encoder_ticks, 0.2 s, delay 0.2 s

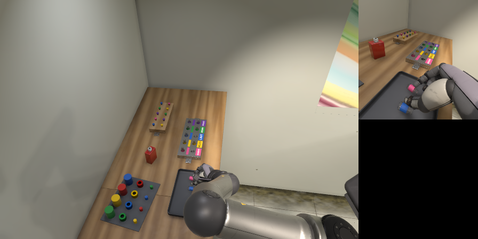R joints 113 -9 -51 125 -16 45 120, 417 -452 49, 64 0 -77, 1 -100 0, 13, tips 13 21 105, 13 57 106, 6 36 63, -8 34 56. Torso joints 756. Base. Camera 299 160 889, 19 -73 -66, -98 -20 -6
3332,1945,1472,3474,1868,2556,3415,13,13,21,105,13,57,106,6,36,63,-8,34,56,756,0,0,2048

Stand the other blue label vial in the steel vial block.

3269,1928,1513,3466,1952,2584,3393,14,13,20,105,13,58,106,6,36,63,-8,34,56,756,0,0,2048
